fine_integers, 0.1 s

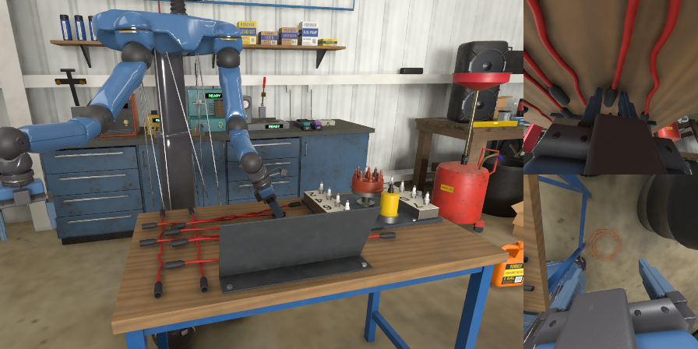R 491 -681 142, 0 0 -100, 0 -100 0, 94. L 616 65 18, 27 36 -89, -81 58 0, 31. Base. Camera 1443 -688 515, -74 60 -30, 63 78 0
49062,-68066,14169,31412,-11,-15,9400,61638,6518,1794,-12360,24111,2912,3073,0,0,0

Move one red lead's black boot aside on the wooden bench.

49052,-68044,14185,31410,-11,-10,9400,61652,6540,1797,-12373,24108,2892,0,-1,0,0
